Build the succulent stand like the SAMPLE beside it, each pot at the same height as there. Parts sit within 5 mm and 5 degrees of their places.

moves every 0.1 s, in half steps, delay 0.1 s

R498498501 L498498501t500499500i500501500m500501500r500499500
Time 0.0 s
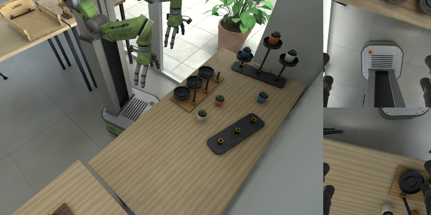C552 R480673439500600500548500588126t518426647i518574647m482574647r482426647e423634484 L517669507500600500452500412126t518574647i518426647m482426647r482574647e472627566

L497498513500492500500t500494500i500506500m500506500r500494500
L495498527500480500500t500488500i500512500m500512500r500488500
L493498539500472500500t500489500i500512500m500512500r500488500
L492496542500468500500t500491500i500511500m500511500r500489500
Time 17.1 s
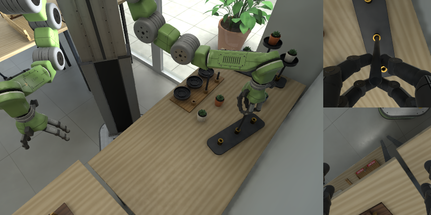C552 R386673352500600500597500522126t518426647i518574647m482574647r482426647e381635425 L588679387500600500530500405007t518510647i518487647m482494645r482506645e522627425

L496522502
L497522504
L499518503
hold
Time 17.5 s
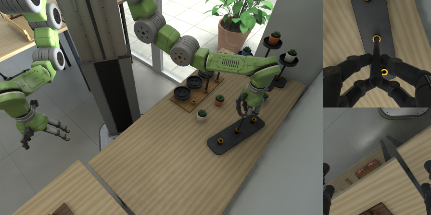C552 R386673352500600500597500522126t518426647i518574647m482574647r482426647e381635425 L588684387500600500530500405007t518510647i518487647m482494645r482506645e521629426

L496500502
hold
L496500502
Lt500491496i500514494m500509496r500491496
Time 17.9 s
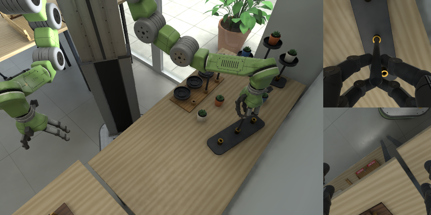C552 R386673352500600500597500522126t518426647i518574647m482574647r482426647e381635425 L588686387500600500530500405007t518510647i518487647m482494645r482506645e521630426

L498498501t500497499i500505499m500503499r500497499
Lt500501500i500499500m500499500r500501500
Lt500501500i500499500m500499500r500501500
Lt500502500i500498500m500498500r500502500
Lt500502500i500498500m500498500r500502500
Lt500506499i500495499m500494500r500506500
Lt500510499i500491499m500488500r500512500
L498494501i500493500m500488501r500512501
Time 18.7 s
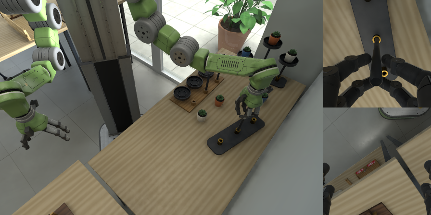C552 R386673352500600500597500522126t518426647i518574647m482574647r482426647e381635425 L588686387500600500530500405015t518514647i518484647m482491646r482509646e521630426

L498478501t500505500i500496500m500491501r500509501
L496462502m500495501r500505501
L497446504
L497438504
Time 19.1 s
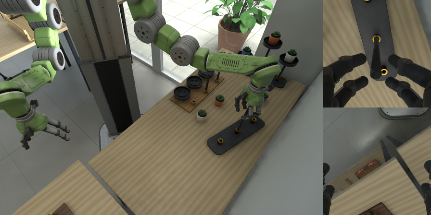C552 R386673352500600500597500522126t518426647i518574647m482574647r482426647e381635425 L588682387500600500530500405029t518522646i518477647m482479646r482521646e521628426

L497442504
L495454504
L491464518
L485470534
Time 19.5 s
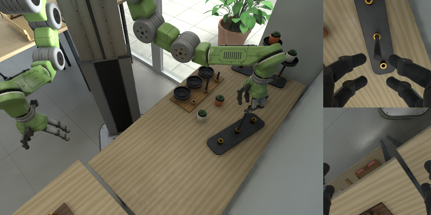C552 R386673352500600500597500522126t518426647i518574647m482574647r482426647e381635425 L588671387501600500530500405029t518522647i518477647m482478647r482522647e522624425

L476474552
L469476569
L462486586
L458496596
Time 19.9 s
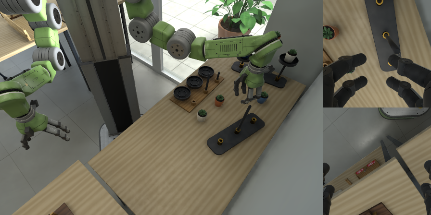C552 R386673352500600500597500522126t518426647i518574647m482574647r482426647e381635425 L584666397501600500530499405029t518522647i518477647m482478647r482522647e517624431

L457508599
L456518597
L458528596
L459534594
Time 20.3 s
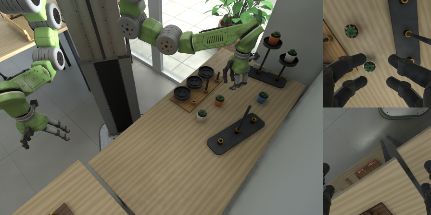C552 R386673352500600500597500522126t518426647i518574647m482574647r482426647e381635424 L575667417501600499530499405029t518522647i518477647m482478647r482522647e505627442

L459538594
L459540594
L458542592
L460542586
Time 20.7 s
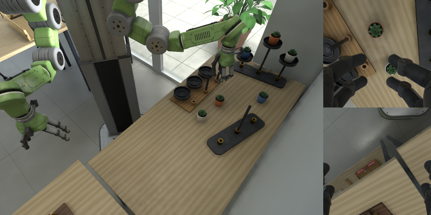C552 R386673352500600500597500522126t518426647i518574647m482574647r482426647e381635424 L567674436501600499530499405029t518522647i518477647m482478647r482522647e493631449

L465538578
L471532568
L478526551
L485522537
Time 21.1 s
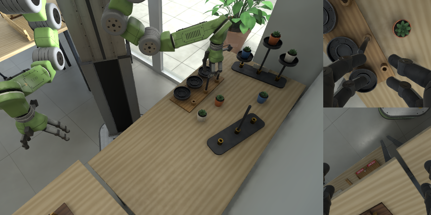C552 R386673352500600500597500522126t518426647i518574647m482574647r482426647e381635424 L560682453500600499530499405029t518522647i518477647m482478647r482522647e484635452

L492514520
hold
hold
L498498501
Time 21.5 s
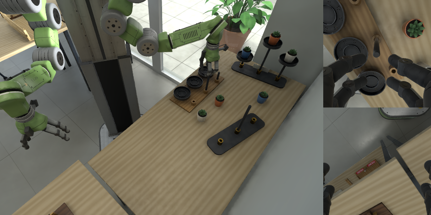C552 R386673352500600500597500522126t518426647i518574647m482574647r482426647e381635424 L558685458500600500530500405029t518522647i518477647m482478647r482522647e482636452

L498502501
L496526502
L496550502
L499556503
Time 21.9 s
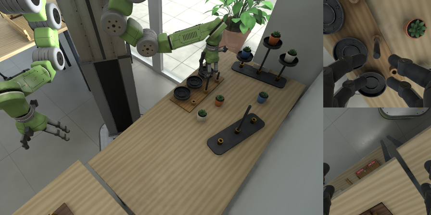C552 R386673352500600500597500522126t518426647i518574647m482574647r482426647e381635424 L558689458500600500530500405029t518522647i518477647m482478647r482522647e482637452

L501548502
L498528501
hold
hold
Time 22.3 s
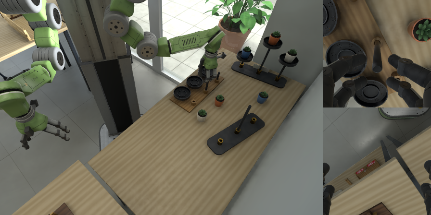C552 R386673352500600500597500522126t518426647i518574647m482574647r482426647e381635424 L558697458500600500530500405029t518522647i518477647m482478647r482522647e481640452

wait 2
L498500501t500495500i500506500m500505500r500495500
hold
Lt500495500i500506500m500505500r500495500
Lt500495500i500506500m500506500r500495500
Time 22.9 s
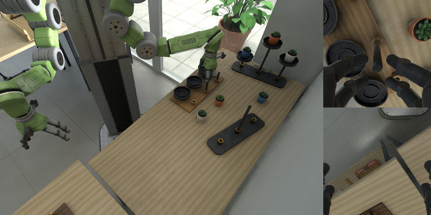C552 R386673352500600500597500522126t518426647i518574647m482574647r482426647e381635424 L558697458500600500530500405022t518519647i518481647m482481647r482519647e481640452

Lt500495500i500506500m500505500r500495500
Lt500495500i500506500m500506500r500495500
Lt500495500i500506500m500506500r500494500
Lt500499500i500501499m500506500r500494500
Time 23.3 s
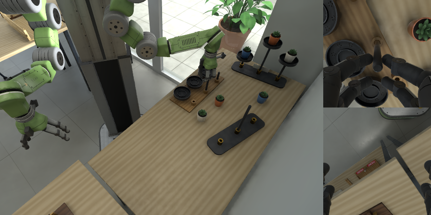C552 R386673352500600500597500522126t518426647i518574647m482574647r482426647e381635424 L558697458500600500530500405010t518513647i518487647m482487647r482513647e481640452

Lt500501500i500501499m500506500r500494500
Lm500506500r500494500
Lt500495498i500507498m500504498r500496498
Lt500490497i500512496m500509495r500491495
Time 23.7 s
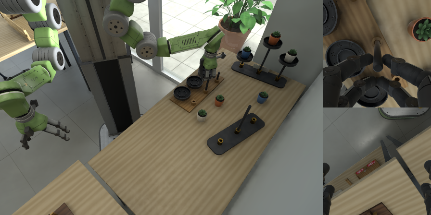C552 R386673352500600500597500522126t518426647i518574647m482574647r482426647e381635424 L558697458500600500530500405011t518514647i518487647m482493647r482507647e481640452

Lt500487495i500517493m500513492r500487492
Lm500513493r500487493
Li500517492
L498496501
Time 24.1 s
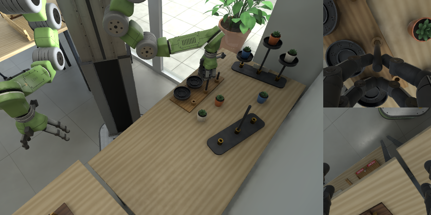C552 R386673352500600500597500522126t518426647i518574647m482574647r482426647e381635424 L558697458500600500530500405007t518511647i518489647m482495646r482506646e481640452

L498482501
L498468501
L499458503
L501456502
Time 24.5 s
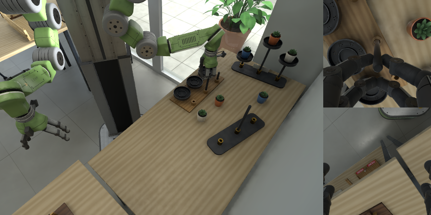C552 R386673352500600500597500522126t518426647i518574647m482574647r482426647e381635424 L558694458500600500530500405007t518511647i518489647m482495646r482506646e481639452

L510464497
L524474495
L542480490
L558480487
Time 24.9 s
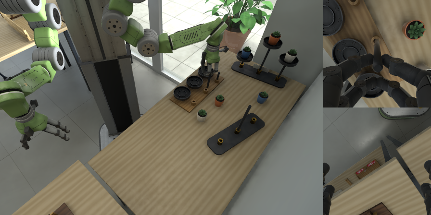C552 R386673352500600500597500522126t518426647i518574647m482574647r482426647e381635424 L560687457500600500530500405007t518511647i518489647m482495646r482506646e484637452

L574478479
L585478469500500500500
L588482457
L585486447
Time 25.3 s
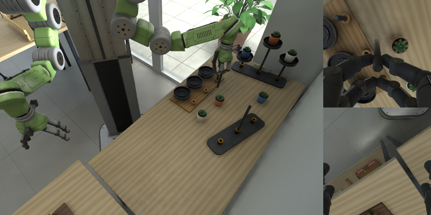C552 R386673352500600500597500522126t518426647i518574647m482574647r482426647e381635424 L575683453499600500530500405007t518511647i518489647m482495646r482506646e499634452

L575494434
L562504423
L555512417
L552514416
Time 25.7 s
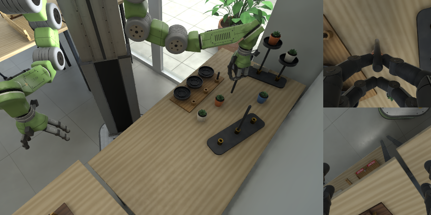C552 R386673352500600500597500522126t518426647i518574647m482574647r482426647e381635424 L591682439499600501530501405007t518511647i518489647m482495646r482506646e516630447

L551514426
L548512439
L541508456
L532504469
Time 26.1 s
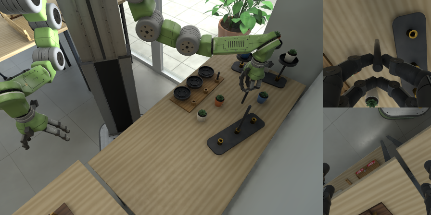C552 R386673352500600500597500522126t518426647i518574647m482574647r482426647e381635424 L602685423499600501530501405007t518511647i518489647m482495646r482506646e528627440

L517502485
hold
hold
hold
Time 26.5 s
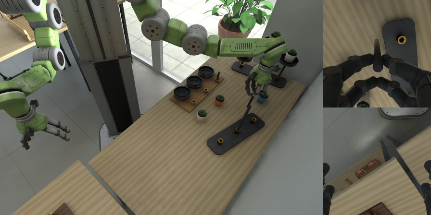C552 R386673352500600500597500522126t518426647i518574647m482574647r482426647e381635425 L607686419499600500530500405007t518511647i518489647m482495646r482506646e532625438

hold
L506498479
L513498458
L516498443
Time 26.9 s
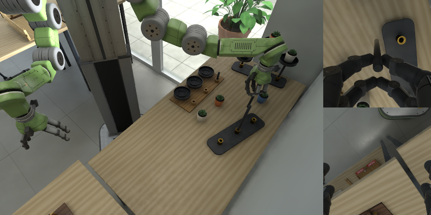C552 R386673352500600500597500522126t518426647i518574647m482574647r482426647e381635424 L607686418500600500530500405007t518511647i518489647m482495646r482506646e533624437

L517500440
L515502448
L510502462
L505504478
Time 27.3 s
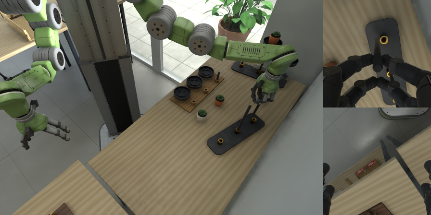C552 R386673352500600500597500522126t518426647i518574647m482574647r482426647e381635424 L612687406500600500530501405007t518511647i518489647m482495646r482506646e539619430

L501504488
L498510496
L497514499
L498518501
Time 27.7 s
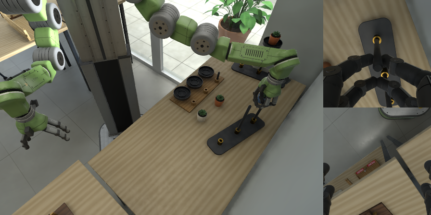C552 R386673352500600500597500522126t518426647i518574647m482574647r482426647e381635425 L613689402500600500530500405007t518511647i518489647m482495646r482506646e540618428

L498520501t500488495i500516494
L497522504
L496522502
L498520501
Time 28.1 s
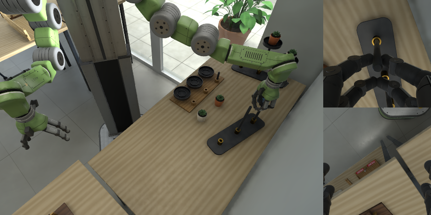C552 R386673352500600500597500522126t518426647i518574647m482574647r482426647e381635425 L612694402500600500530500405007t518511647i518488647m482495646r482506646e541619428

L498518501
L496510502
hold
hold
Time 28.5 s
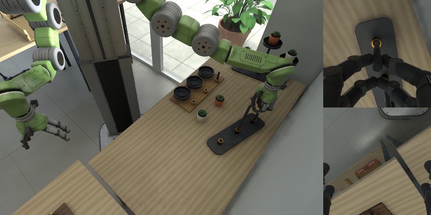C552 R386673352500600500597500522126t518426647i518574647m482574647r482426647e381635425 L613697402500600500530500405007t518511647i518488647m482495646r482506646e542619428

hold
hold
hold
Lt500489495
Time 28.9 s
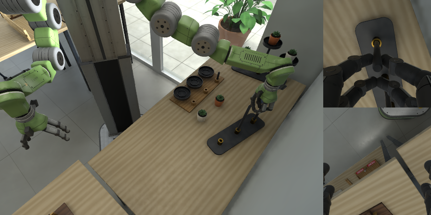C552 R386673352500600500597500522126t518426647i518574647m482574647r482426647e381635424 L612698402500600500530500405007t518511647i518488647m482495646r482506646e541619428

Lt500495498i500508497m500506497r500494497
L496498502t500501500i500500501m500500501r500500501
Li500499500m500499500r500501500
Lt500501500i500498500m500499500r500501500
L499498503t500502500i500498499m500498499r500502499
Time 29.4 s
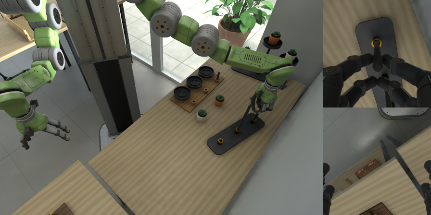C552 R386673352500600500597500522126t518426647i518574647m482574647r482426647e381635424 L612697402500600500530500405010t518513647i518487648m482493647r482507646e541619428

Lt500503499i500497499m500497499r500503499
Lt500508499i500492499m500488500r500511500
L496494502t500509500i500491500m500486501r500513501
L496478502t500506500i500494500r500511501
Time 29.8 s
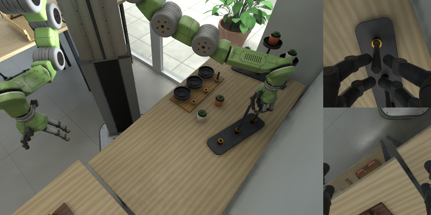C552 R386673352500600500597500522126t518426647i518574647m482574647r482426647e381635425 L613698402500600500530500405017t518516646i518484647m482489646r482511645e541619428

L498460501
L496452502
L495454507m500499500
L488462521
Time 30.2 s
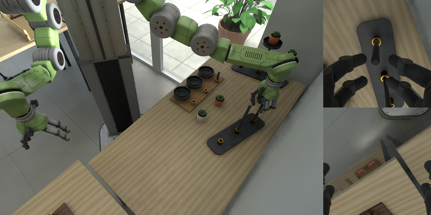C552 R386673352500600500597500522126t518426647i518574647m482574647r482426647e381635425 L613691402500600500530500405029t518522646i518478647m482478647r482522646e540619428

L484468539
L472472561
L463478578
L455490594
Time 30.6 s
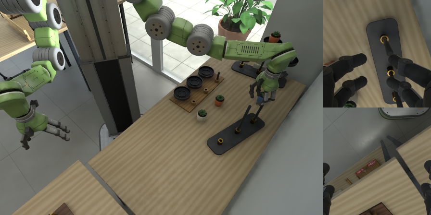C552 R386673352500600500597500522126t518426647i518574647m482574647r482426647e381635425 L610684409500600500530500405029t518522646i518478647m482478647r482522646e536622433

L451502600
L447516602
L447526602
L449534601
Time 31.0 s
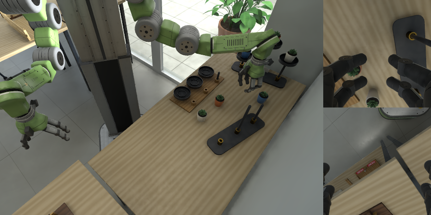C552 R386673352500600500597500522126t518426647i518574647m482574647r482426647e381635424 L600684429501600499530499405029t518522646i518478647m482478647r482522646e524629443

L451536600
L451536600
L453536599
L455536600
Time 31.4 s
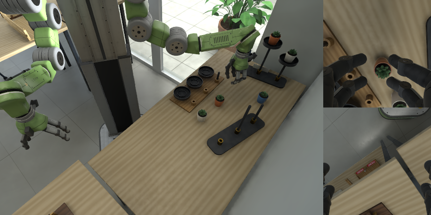C552 R386673352500600500597500522126t518426647i518574647m482574647r482426647e381635424 L590692450500600499530499405029t518522646i518478647m482478647r482522646e513635451

L459534598
L464530589
L469528578
L476522561
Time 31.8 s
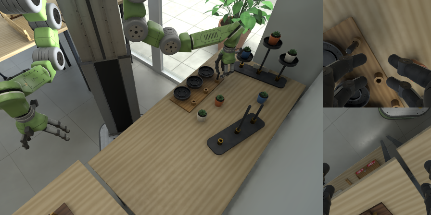C552 R386673352500600500597500522126t518426647i518574647m482574647r482426647e381635424 L582699470500600499530499405029t518522646i518478647m482478647r482522646e506638457

L483520542
L491512522
hold
hold
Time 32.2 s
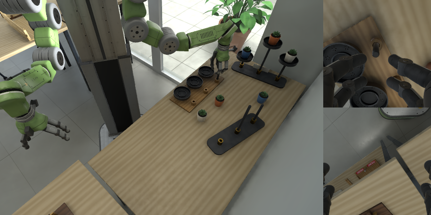C552 R386673352500600500597500522126t518426647i518574647m482574647r482426647e381635424 L579703479500600500530500405029t518522646i518478647m482478647r482522646e504640459

hold
hold
hold
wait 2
L496518502
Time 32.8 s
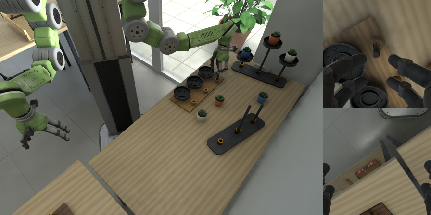C552 R386673352500600500597500522126t518426647i518574647m482574647r482426647e381635424 L579703479500600500530500405029t518522646i518478647m482478647r482522646e504639459

L495538503
L496544502
L498534501
L498520501
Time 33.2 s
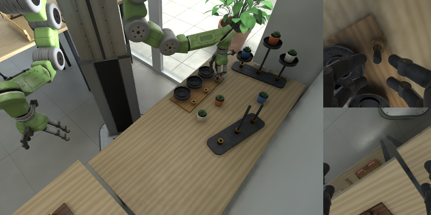C552 R386673352500600500597500522126t518426647i518574647m482574647r482426647e381635424 L578710480500600500530500405029t518522646i518478647m482478647r482522646e504641459

hold
hold
hold
Lt500496500i500506500m500505500r500495500
hold
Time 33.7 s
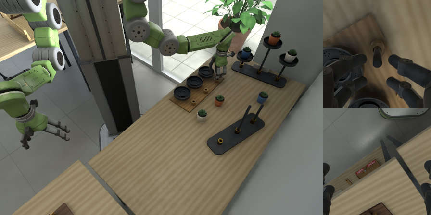C552 R386673352500600500597500522126t518426647i518574647m482574647r482426647e381635424 L578712480500600500530500405029t518522646i518478647m482478647r482522646e504642459

Lt500496500i500506500m500505500r500495500
Lt500496500i500506499m500505500r500495500
Lt500496500i500506500m500505500r500495500
Lt500496500i500505500m500505500r500495500
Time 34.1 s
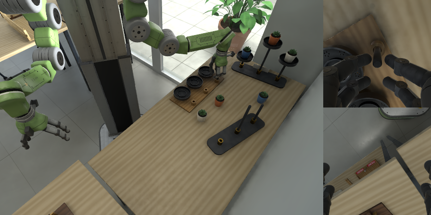C552 R386673352500600500597500522126t518426647i518574647m482574647r482426647e381635424 L578712480500600500530500405016t518517646i518485647m482484647r482516647e504642459

Lt500496500i500505500m500505500r500495500
Lt500496500i500506500m500505500r500495500
Lt500501500i500501499m500505500r500495500
Lm500505500r500495500
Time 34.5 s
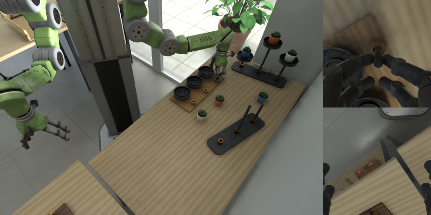C552 R386673352500600500597500522126t518426647i518574647m482574647r482426647e381635424 L578712480500600500530500405009t518514647i518489648m482490647r482510647e504642459

Li500500499m500505500r500495500
Lt500495499i500507498m500504498r500496498
Lt500491497i500513495m500509495r500491495
Lt500488495i500518492m500514492r500487492
L498490501m500513493
